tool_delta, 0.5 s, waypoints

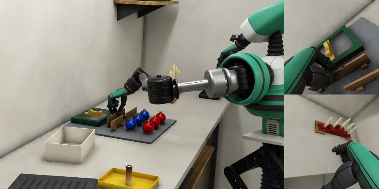R 449 372 2212, 0 100 0, -65 0 76, 96, tips 15 -12 123, 21 106 124, 4 106 125, -13 107 122, -28 104 102. L -94 552 1947, -7 100 2, 94 7 -34, 0, tips 15 -40 125, 24 -53 126, 6 -54 125, -9 -40 60, -21 -39 54. Base. Camera 609, 1 23 97, 100 -4 0

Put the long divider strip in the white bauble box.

R500500500t500500500 L491496449t502484494i498510496m500508497r500499497l500499498 B500500500
